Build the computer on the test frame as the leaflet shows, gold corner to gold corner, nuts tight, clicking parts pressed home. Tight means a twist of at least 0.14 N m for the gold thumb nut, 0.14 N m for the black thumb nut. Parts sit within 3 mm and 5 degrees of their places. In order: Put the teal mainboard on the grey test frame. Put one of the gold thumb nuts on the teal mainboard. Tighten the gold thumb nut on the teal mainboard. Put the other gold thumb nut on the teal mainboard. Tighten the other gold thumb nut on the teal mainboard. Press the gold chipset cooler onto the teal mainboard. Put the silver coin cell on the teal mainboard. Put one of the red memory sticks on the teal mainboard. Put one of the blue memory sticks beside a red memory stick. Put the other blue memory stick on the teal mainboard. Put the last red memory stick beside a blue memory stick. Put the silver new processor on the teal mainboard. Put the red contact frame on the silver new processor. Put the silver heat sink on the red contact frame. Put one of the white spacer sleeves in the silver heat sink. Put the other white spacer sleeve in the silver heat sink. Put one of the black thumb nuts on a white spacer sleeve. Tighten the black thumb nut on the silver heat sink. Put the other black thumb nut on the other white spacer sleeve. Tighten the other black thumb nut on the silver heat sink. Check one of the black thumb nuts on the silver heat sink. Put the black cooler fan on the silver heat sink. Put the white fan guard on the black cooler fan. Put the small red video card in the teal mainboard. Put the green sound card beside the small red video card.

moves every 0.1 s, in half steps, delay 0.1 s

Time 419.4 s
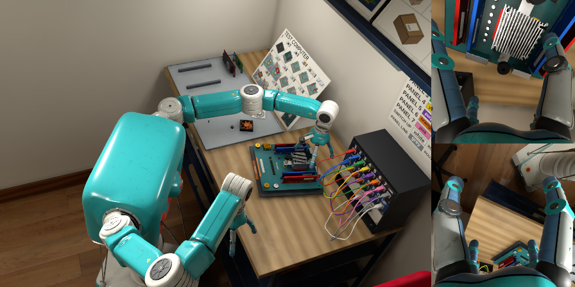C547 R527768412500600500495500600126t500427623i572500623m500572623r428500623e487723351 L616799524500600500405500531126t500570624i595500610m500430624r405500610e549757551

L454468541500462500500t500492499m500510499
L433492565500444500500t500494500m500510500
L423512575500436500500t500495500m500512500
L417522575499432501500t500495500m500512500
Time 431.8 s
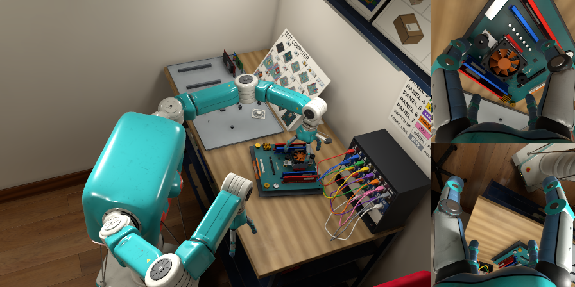C547 R527768412500600500495500600126t500427623i572500623m500572623r428500623e487723351 L602795525500600501511501401111t500561623i563500624m500437624r437500624e545756565

L461504596500482500500t500495500i489500500m500511500r511500500
L458520602500480500500t500495500i489500500m500511500r512500500
L457526603500478500500t500495500i488500500m500512500r512500500
L455528605500478500500t500494500i488500500m500511500r512500500
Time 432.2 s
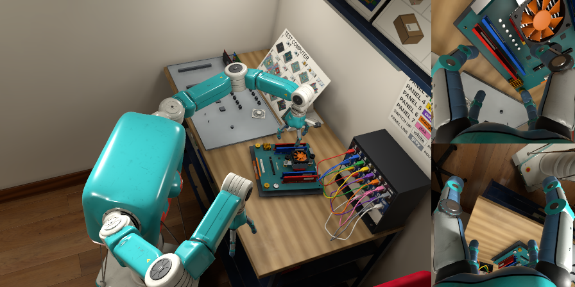C547 R527768412500600500495500600126t500427623i572500623m500572623r428500623e487723351 L593798545500600501525501403091t500554623i550500623m500450623r450500623e536756582

L455528605500478500500t500493500i488500500m500512500r512500500
L455526605500478500500t500492500i488500500m500512500r512500500
L455526605500480500500t500491500i488500500m500512500r512500500
L455528605500480500500t500490500i488500500m500512500r512500500
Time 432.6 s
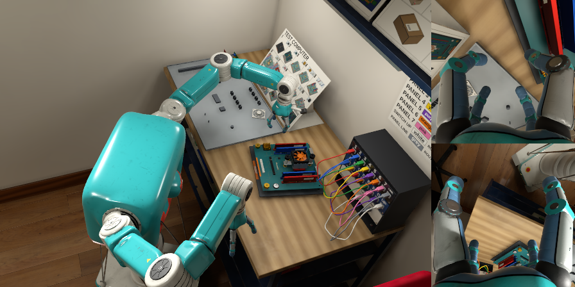C547 R527768412500600500495500600126t500427623i572500623m500572623r428500623e487723351 L583804569500600501541501409069t500545623i536500623m500463623r464500623e520756598

L455528605500478500500t500488500i489500500m500512500r511500500
L457528603500478500500t500488500i494500500m500506500r506500500
L460526601500480500500t500488500i495500500m500505500r505500500
L462524592500482500500t500498500i496500499m500504499r503500499
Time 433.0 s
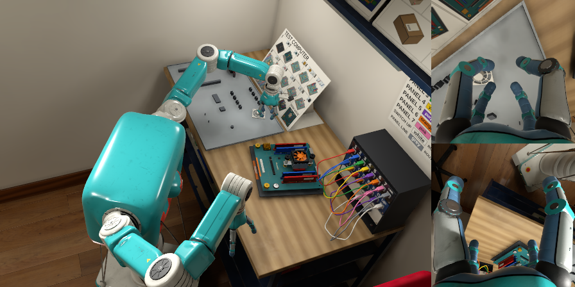C547 R526768412500600500495500600126t500427623i572500623m500572623r428500623e487723351 L574811592500600501556501417043t500531623i525500623m500475624r475500623e505753607

L471528567500486500500t500495498i489500496m500512496r512500496
L482528538500492500500t500497500i499500500m500501500r501500500
L493518516t500493498i493500497m500507497r507500497
L499504504t500499501i505500502m500495502r495500502
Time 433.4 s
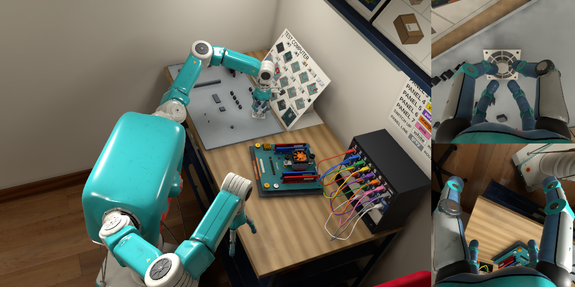C547 R526768412500600500495500600126t500427623i572500623m500572623r428500623e487723351 L568818604500600500563500422031t500525622i519500622m500481622r481500622e498751610

Lt500499500i499500500m500501500r501500500
Lt500500501i505500502m500495502r495500502
hold
hold
L499498499
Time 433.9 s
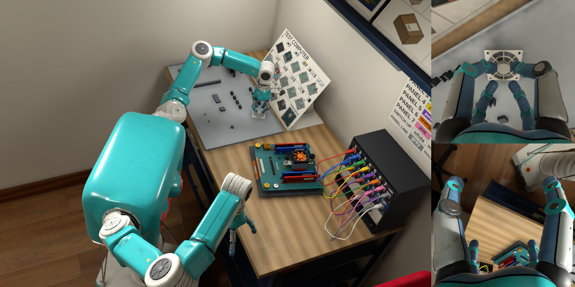C547 R526768412500600500495500600126t500427623i572500623m500572623r428500623e487723351 L569818604500600500563500422031t500523623i521500623m500479623r479500623e498751610

hold
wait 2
L500512500
L500524500
L499524501
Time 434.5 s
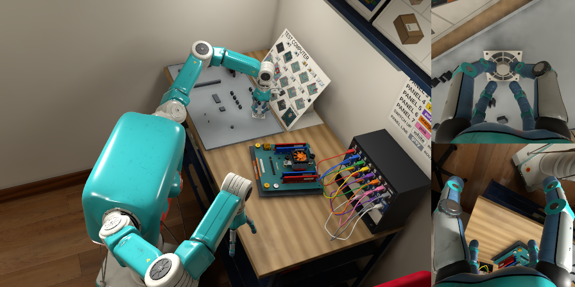C547 R526768412500600500495500600126t500427623i572500623m500572623r428500623e487723351 L569819604500600500563500422032t500523623i523500623m500478623r477500623e498751610

L499516501
hold
L500500500
L500500500t500496500i496500500m500504500r504500500
